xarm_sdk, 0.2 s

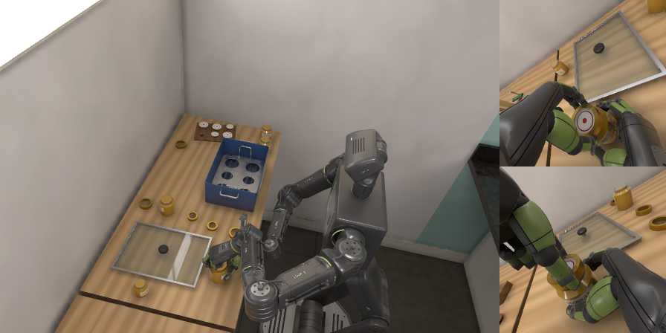R 460 178 39, 45 78 -43, 86 -50 0, 61, tips 15 8 124, 24 84 126, 6 84 125, -10 43 56, -22 41 51. L 461 180 93, -1 0 -100, -96 -28 1, 52, tips 16 -13 125, 24 -79 125, 6 -79 125, -10 -41 62, -21 -39 56. Base. Camera 281 967 1348, 10 -73 -68, -97 -21 9
right.set_servo_cartesian([459.7, 177.9, 39.5, -179.8, -64.5, 59.5])
right.set_gripper_position(541)
right.move_thumb(15.3, 8.0, 124.3)
right.move_index(23.5, 83.8, 125.5)
right.move_middle(6.2, 84.2, 125.0)
right.move_ring(-9.8, 42.7, 55.7)
right.move_little(-21.9, 41.3, 50.7)
left.set_servo_cartesian([461.3, 179.7, 92.9, 179.6, 0.3, -73.9])
left.set_gripper_position(456)
left.move_thumb(16.1, -12.6, 124.5)
left.move_index(23.7, -78.9, 125.4)
left.move_middle(6.2, -79.3, 125.1)
left.move_ring(-10.0, -40.6, 62.3)
left.move_little(-21.0, -39.3, 56.4)
base.move(0.0, 0.0, 0.0)

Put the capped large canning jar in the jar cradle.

right.set_servo_cartesian([459.4, 178.1, 39.7, -179.7, -64.5, 59.5])
right.set_gripper_position(408)
right.move_thumb(17.8, 39.9, 119.2)
right.move_index(22.0, 68.1, 123.5)
right.move_middle(6.3, 69.0, 122.4)
right.move_ring(-9.9, 42.5, 56.1)
right.move_little(-21.2, 40.5, 51.3)
left.set_servo_cartesian([461.1, 181.0, 91.8, 179.6, 0.3, -99.4])
left.set_gripper_position(323)
left.move_thumb(17.6, -44.1, 117.5)
left.move_index(22.5, -64.1, 123.4)
left.move_middle(6.0, -63.5, 121.2)
left.move_ring(-10.0, -40.7, 60.8)
left.move_little(-20.0, -40.3, 54.4)
